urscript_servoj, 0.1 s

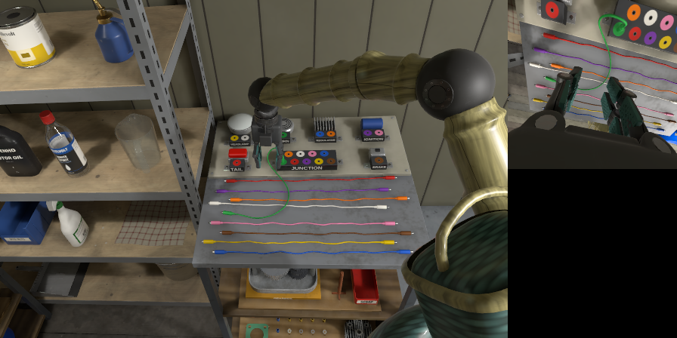R joints 140 -11 32 82 -12 -60 54, 757 164 983, -2 2 -100, -28 -96 -2, 45. Torso joints 509. Base. Camera -71 274 1845, 68 -5 -73, -17 -98 -9
servoj([2.4441, -0.1878, 0.5576, 1.4232, -0.2153, -1.0474, 0.9409])
rq_move(151)
set_torso([0.509])
set_base([0.000, 0.000, 0.0000])

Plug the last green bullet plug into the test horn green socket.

servoj([2.4097, -0.1874, 0.5491, 1.3723, -0.0846, -1.1089, 1.1443])
set_base([0.000, 0.000, 0.0002])
